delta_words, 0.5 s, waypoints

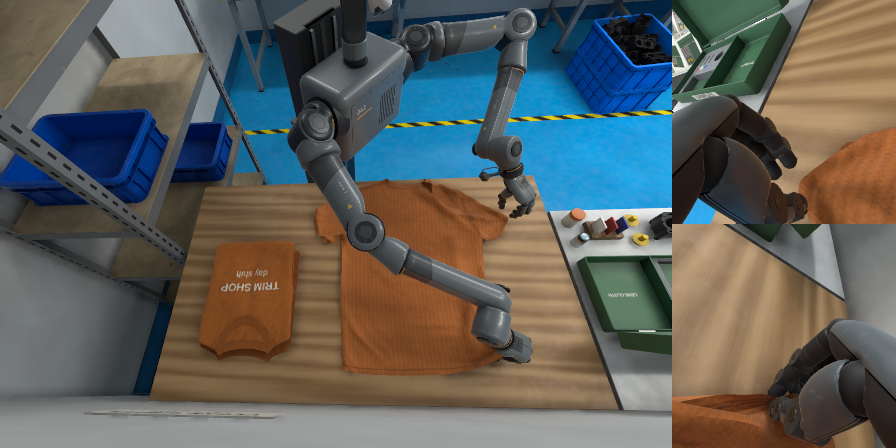R 390 936 109, -3 100 1, 95 3 -32, 0, tips 17 44 121, 24 58 125, 6 55 124, -13 50 121. L 496 891 518, 1 100 -2, -69 2 72, 23, tips 17 -27 124, 25 -67 124, 6 -67 124, -14 -67 121. Base. Camera 957, -7 87 48, 100 8 0

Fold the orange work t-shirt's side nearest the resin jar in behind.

R right 0t505531481i498474488m500488494r500501500 L left 62 away 41 tipaway 1 cw 11 tipleft 1 close 9t500492498i500504499m500502500r500503500
